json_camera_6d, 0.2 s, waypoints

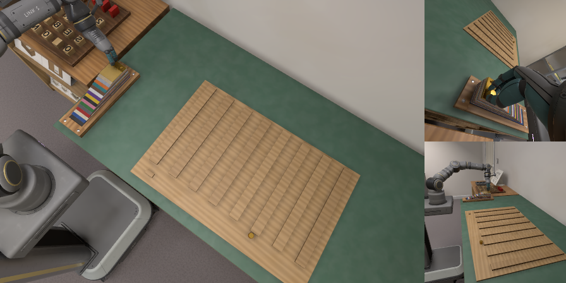R -336 -278 892, -4 34 94, 64 73 -24, 9, tips 12 29 104, 18 50 105, 3 51 106. Base. Camera 1702, 4 -34 -94
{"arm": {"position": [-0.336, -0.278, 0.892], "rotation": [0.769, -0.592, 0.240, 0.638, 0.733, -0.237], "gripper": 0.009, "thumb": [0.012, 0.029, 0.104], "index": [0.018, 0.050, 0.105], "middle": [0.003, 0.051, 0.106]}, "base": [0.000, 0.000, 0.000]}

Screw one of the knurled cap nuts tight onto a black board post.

{"arm": {"position": [-0.335, -0.277, 0.892], "rotation": [0.868, -0.453, 0.203, 0.495, 0.821, -0.285], "gripper": 0.000, "thumb": [0.015, 0.040, 0.101], "index": [0.018, 0.043, 0.103], "middle": [0.003, 0.045, 0.104]}, "base": [0.000, 0.001, 0.000]}
